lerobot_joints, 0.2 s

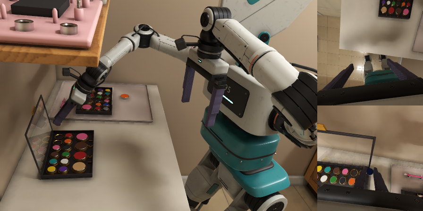R joints 106 46 -116 90 -111 58 68, 649 -317 72, 55 -14 -83, -25 -97 0, 25. L joints 126 25 -79 109 -50 102 -89, 291 64 293, 0 0 -100, 0 -100 0, 128. Torso joints 302. Base. Camera 713 643 683, -40 -78 -49, -91 40 11
{"right_j1.pos": 105.6, "right_j2.pos": 46.0, "right_j3.pos": -116.5, "right_j4.pos": 89.7, "right_j5.pos": -111.4, "right_j6.pos": 58.1, "right_j7.pos": 67.9, "right_grip.pos": 20, "left_j1.pos": 126.1, "left_j2.pos": 25.2, "left_j3.pos": -79.5, "left_j4.pos": 109.1, "left_j5.pos": -49.9, "left_j6.pos": 101.5, "left_j7.pos": -88.8, "left_grip.pos": 100, "t1.pos": 302.0, "forward.pos": 0.0, "left.pos": 0.0, "turn_left.pos": 0.0}

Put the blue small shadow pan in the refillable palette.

{"right_j1.pos": 104.0, "right_j2.pos": 39.7, "right_j3.pos": -115.6, "right_j4.pos": 87.8, "right_j5.pos": -112.0, "right_j6.pos": 58.9, "right_j7.pos": 71.8, "right_grip.pos": 0, "left_j1.pos": 126.1, "left_j2.pos": 25.2, "left_j3.pos": -79.4, "left_j4.pos": 109.0, "left_j5.pos": -49.8, "left_j6.pos": 101.5, "left_j7.pos": -88.8, "left_grip.pos": 100, "t1.pos": 301.8, "forward.pos": 0.0, "left.pos": -0.1, "turn_left.pos": 0.0}
